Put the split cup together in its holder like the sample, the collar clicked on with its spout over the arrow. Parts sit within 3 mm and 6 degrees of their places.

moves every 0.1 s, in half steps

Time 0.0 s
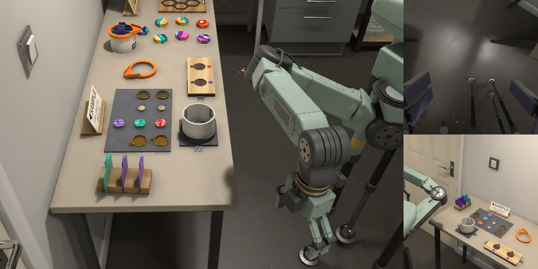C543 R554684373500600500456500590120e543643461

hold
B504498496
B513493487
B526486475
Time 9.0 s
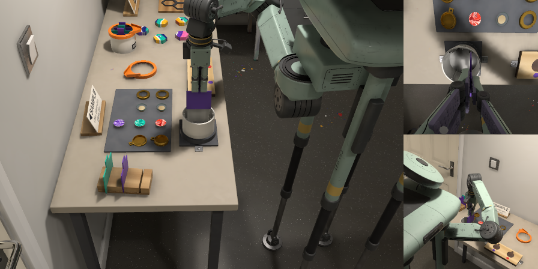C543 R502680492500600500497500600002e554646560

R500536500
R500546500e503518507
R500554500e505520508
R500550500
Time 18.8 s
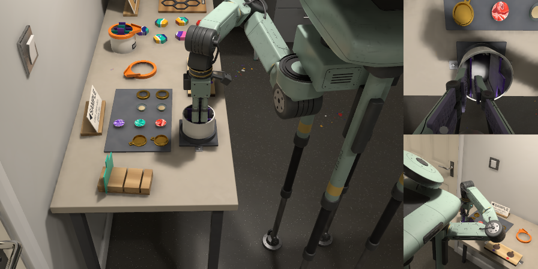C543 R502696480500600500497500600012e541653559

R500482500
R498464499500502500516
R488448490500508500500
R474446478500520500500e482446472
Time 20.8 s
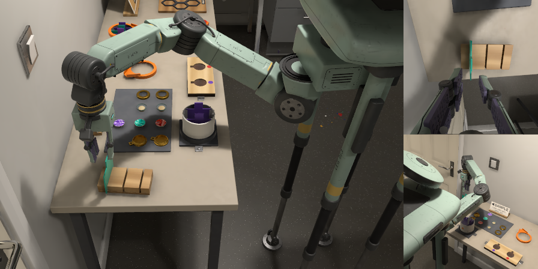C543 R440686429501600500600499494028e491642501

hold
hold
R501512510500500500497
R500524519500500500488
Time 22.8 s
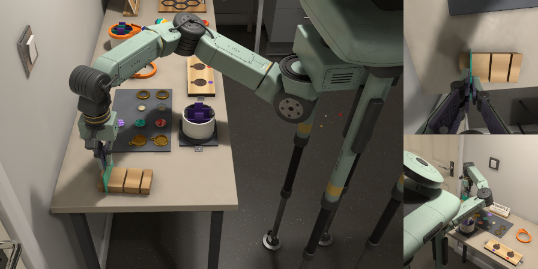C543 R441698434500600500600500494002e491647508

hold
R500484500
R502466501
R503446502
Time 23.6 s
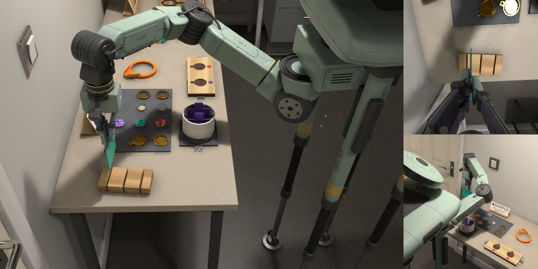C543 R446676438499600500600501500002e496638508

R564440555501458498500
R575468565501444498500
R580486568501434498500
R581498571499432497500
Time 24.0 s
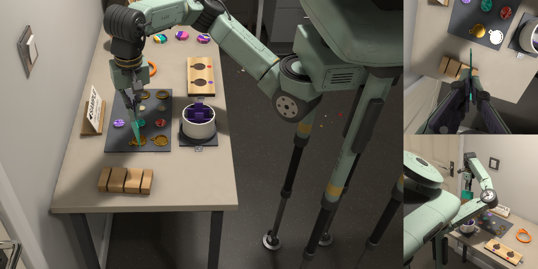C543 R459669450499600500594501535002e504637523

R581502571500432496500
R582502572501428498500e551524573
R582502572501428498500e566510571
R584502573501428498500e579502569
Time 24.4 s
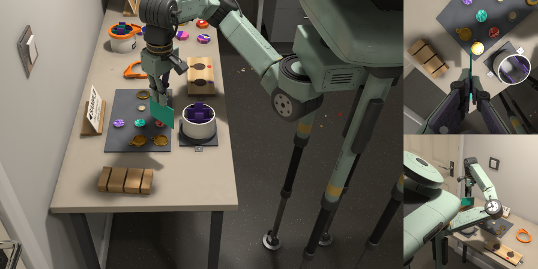C543 R479669466499600500560501580002e515642539

R585502571501430498500e584504566
R583502570501430498500e593502562
R580502568502432497500e600498555
R571508560500440496500e588506544
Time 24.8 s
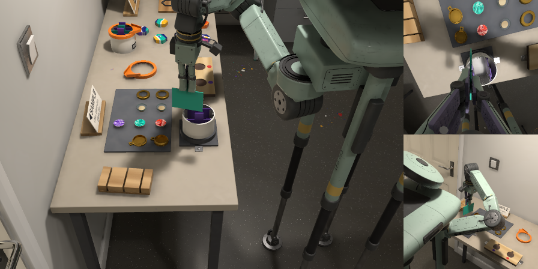C543 R494669479499600500521500598002e535642552

R555518547499452497500e572516536
R532530528501470498500e551508523
R514532511501486498500e529504511
R503522502e511502505
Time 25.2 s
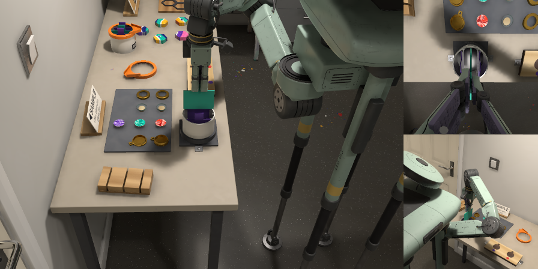C543 R502674486500600500497500600002e546644558

hold
hold
hold
R501510498
R503520499
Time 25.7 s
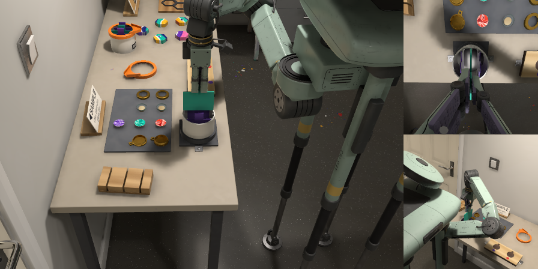C543 R502676486500600500497500600002e547645558

R503522499
R503520499
R500526500
R500536500
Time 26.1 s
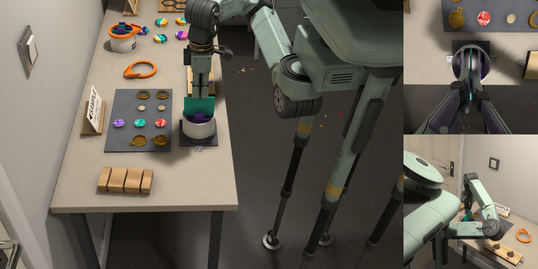C543 R502681486500600500497500600002e547647559

R500548500
R500554500e504524509
R500552500e505520508
R500544500
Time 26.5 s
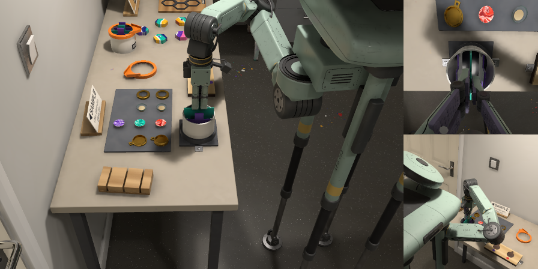C543 R502692486500600500497500600002e547652561

R500530500
R500518500
R500510500
R500502500499500502510
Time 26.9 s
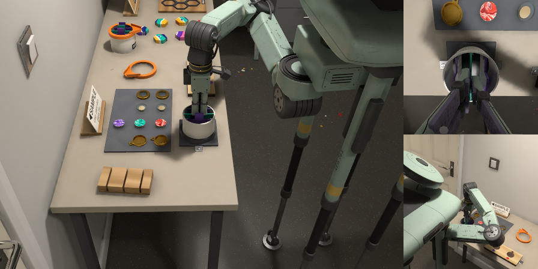C543 R502696486500600500497500600002e547655562

R500502500500500500506
R500502500500500500500
hold
hold
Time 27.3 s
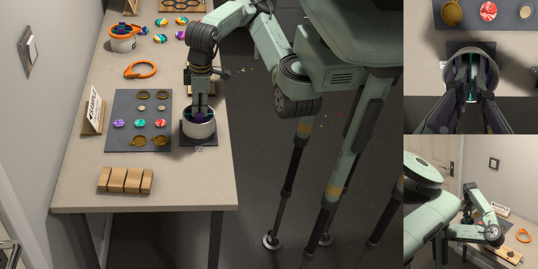C543 R502697486500600500497500600012e547655562

hold
hold
R500484500
R499466502500502500540
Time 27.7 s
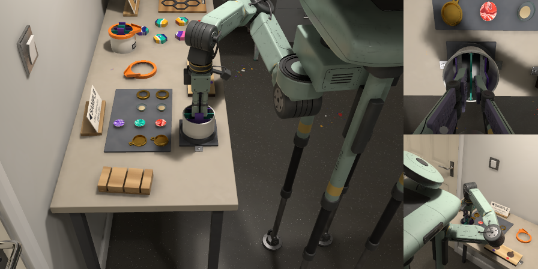C543 R502696486500600500497500600012e547654562

R494450510500510500540
R485446524500522500540
R466462549500544500540e533470497
R451486573500564500540e542476501
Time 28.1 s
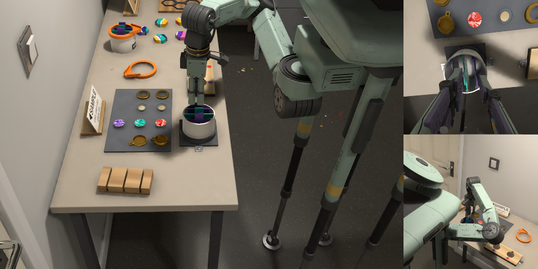C543 R500686489500600500508500600027e551649561

R440498587500578500540e542478501
R437500591500580500540
R439502592502580501540
R438502593502582501540
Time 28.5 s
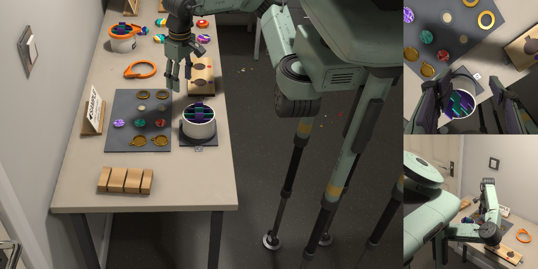C543 R486685509500600499565500576067e557645561

R437502591502582501540
R437502591502582501540e489494495
R436502592502584501535e477508499
R436504592502584501500
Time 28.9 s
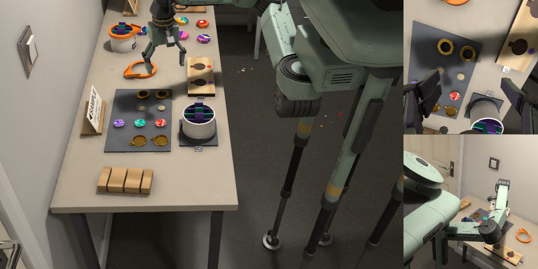C543 R473686529500600499597500526102e555644560

R437504591502582501500
R437502591502580501500
R437504591502580501500
R437508591502580501500
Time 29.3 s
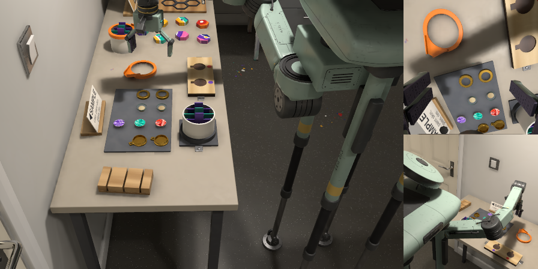C543 R460686548501600499594499467120e548643558

R440524587503574502500
R443544578503560502500
R454568561502540501500
R465582547502522501500
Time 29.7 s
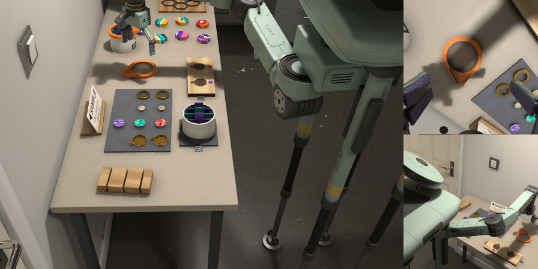C543 R449694565501600499571499430120e537647556

R478570526502508501500
R489548514
R495524504
R497508501502500501500
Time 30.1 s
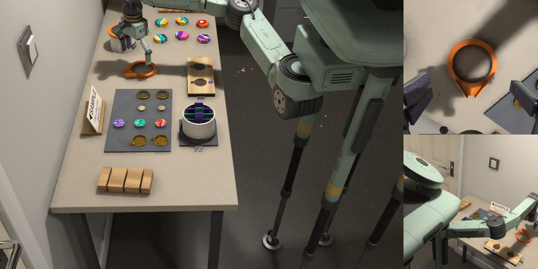C543 R446705569500600499568499427120e535653557

hold
hold
hold
hold
R506510502500502500500
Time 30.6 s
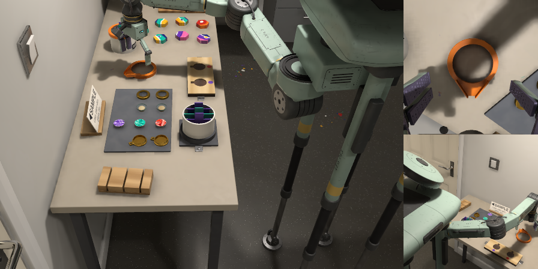C543 R446705569500600500568500427120e535653557

R511522505500504500500
R515538510500508500500
R517544511500508500500
R513546506500506500500
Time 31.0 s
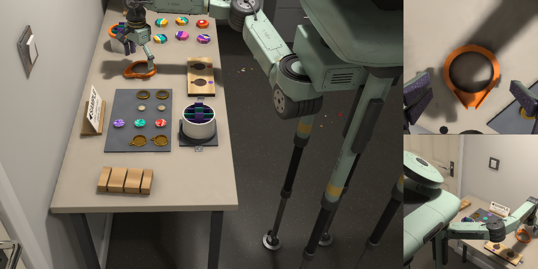C543 R448711570500600500565500424120e538655559

R508540503
R502532501
R500524500
R500514500
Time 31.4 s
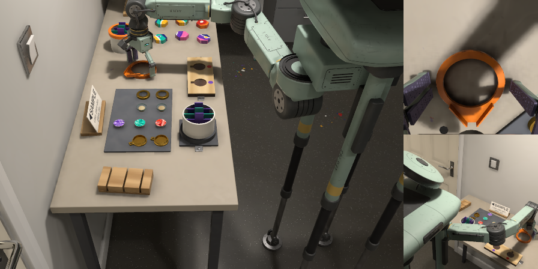C543 R449719570500600500564500423120e539659560

hold
hold
R498500499500500500460
R498500499500500500460
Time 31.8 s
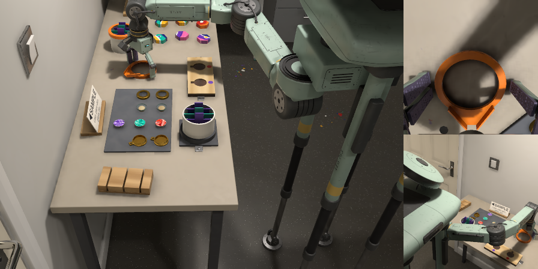C543 R449720571500600500564500423118e539659560

R500500500500500500460
R500500500500500500460
R500500500500500500460
R500500500500500500490
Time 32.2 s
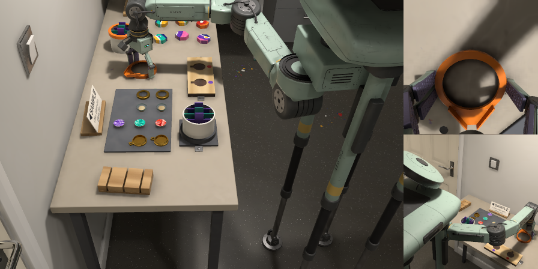C543 R449720570500600500564500423105e539659560

R500500500500500500490
R500500500500500500490
hold
hold
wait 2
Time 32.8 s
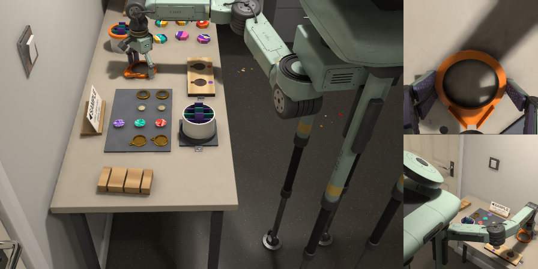C543 R449720570500600500564500423105e539659560

R500484500
R500464500
R502434497
R506414490
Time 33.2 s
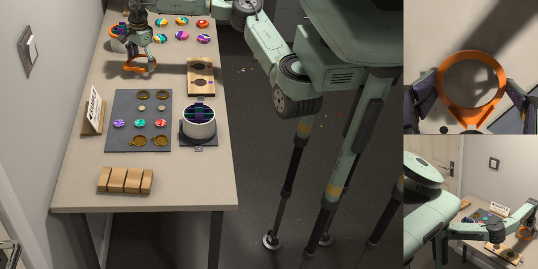C543 R450710570500600500564500423105e539655559

R512400481500496500500
R519400470500490500500
R533418448501470498500
R546442428501448498500
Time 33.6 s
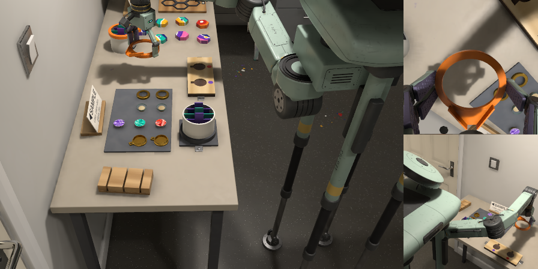C543 R455691561500600501575501434105e543645557

R554468416501432498500
R557490411500422496500
R558500406500418496500
R558502406501418498500
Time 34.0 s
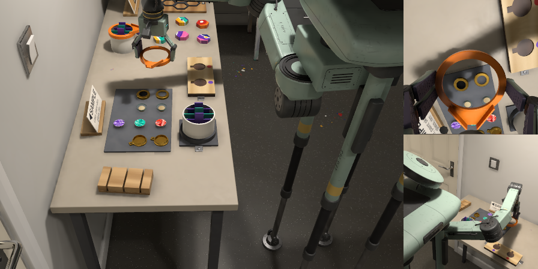C543 R465689545500600503597501477105e553643559

R559502407501418498500
R560502406501416498500
R556502408501416498500
R558502406501416498500
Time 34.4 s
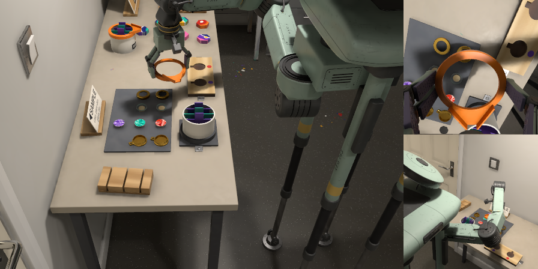C543 R479689523497600505590500543105e559646561

R558502406500418500500e503518507
R558502406500418500500e497518505
R558502406500416500500e487522506
R558500406500418500500
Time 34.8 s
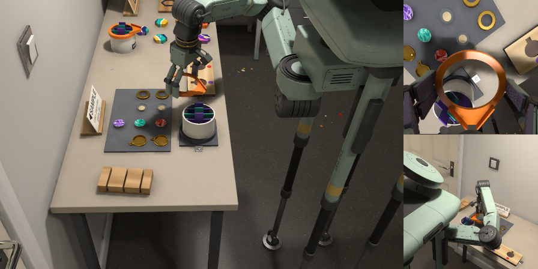C543 R491689503494600504550500587105e559649562

R558500406499418502500e474512500
R553504413499424502500e483492494
R541518432500440500500e483496496
R527532453498458499500e481512500
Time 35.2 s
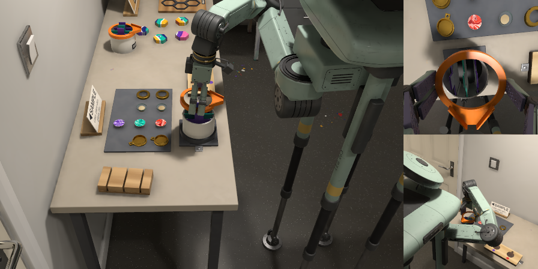C543 R501691488491600502504499600105e554649562

R512536477496480500500
R504534490
R501522498500500500500
hold
